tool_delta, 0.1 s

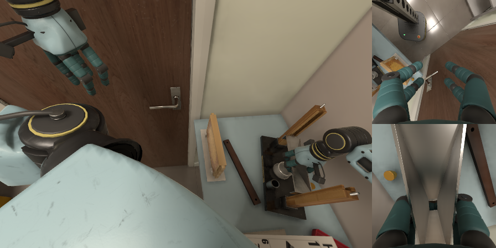R 403 565 178, -6 100 1, -97 -6 25, 0, tips 18 -7 129, 19 3 127, -19 5 127, -19 -5 128. L -221 227 269, 0 100 0, -83 0 56, 41, tips 19 29 131, 19 -29 131, -19 -29 131, -19 29 131. Base. Camera 1518, 0 84 55, 100 0 0

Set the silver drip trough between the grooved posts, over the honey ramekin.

R500500504500500500500t500513494i500479487m500476484r500525483 L500500500500500500499i500500500m500500500r500500500 B500500500
